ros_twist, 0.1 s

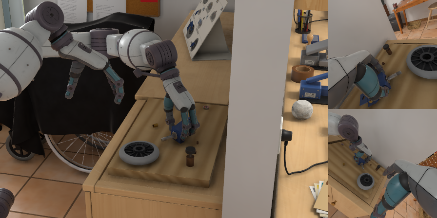R 647 -251 260, 0 0 -100, 100 0 0, 119, tips 21 -14 152, 30 130 154, 6 130 155. L 880 -85 67, -1 0 -100, -73 69 1, 38, tips 21 -27 153, 29 -89 155, 6 -82 153. Camera 984 -1634 916, -9 89 -45, 100 10 0

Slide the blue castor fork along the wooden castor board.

right_twist: {linear: {x: 0.000, y: 0.000, z: 0.000}, angular: {x: 0.00, y: 0.00, z: 0.00}}
right_gripper: {position: 0.119}
right_thumb: {thumb_x: 0.000, thumb_y: 0.000, thumb_z: 0.000}
right_index: {index_x: 0.000, index_y: 0.000, index_z: 0.000}
right_middle: {middle_x: 0.000, middle_y: 0.000, middle_z: 0.000}
left_twist: {linear: {x: -0.001, y: 0.002, z: -0.020}, angular: {x: 0.00, y: 0.00, z: 0.00}}
left_gripper: {position: 0.023}
left_thumb: {thumb_x: 0.000, thumb_y: 0.032, thumb_z: 0.011}
left_index: {index_x: 0.005, index_y: -0.031, index_z: 0.008}
left_middle: {middle_x: 0.000, middle_y: 0.000, middle_z: 0.000}
